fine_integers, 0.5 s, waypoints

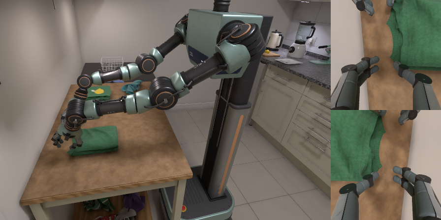R 726 -72 57, 38 32 -87, 89 15 44, 31, tips 0 -24 145, 12 24 146, -12 23 147. L 728 70 58, 37 -34 -87, -89 16 -44, 30, tips 0 24 146, 12 -23 147, -12 -23 147. Base. Camera 511 804 632, -25 -83 -50, -96 26 5
72607,-7178,5694,18327,23077,7655,3058,0,-2443,14519,1152,2351,14639,-1152,2300,14651,72752,7042,5840,-18228,23303,-7766,3050,0,2449,14556,1151,-2285,14672,-1152,-2337,14680,0,0,0

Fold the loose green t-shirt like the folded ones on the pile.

72669,-7550,7862,18323,23080,7681,3068,0,-2532,14501,1152,2420,14623,-1151,2289,14644,72707,7413,7981,-18182,23279,-7711,3033,0,2432,14554,1151,-2296,14666,-1152,-2326,14685,-18,1,0
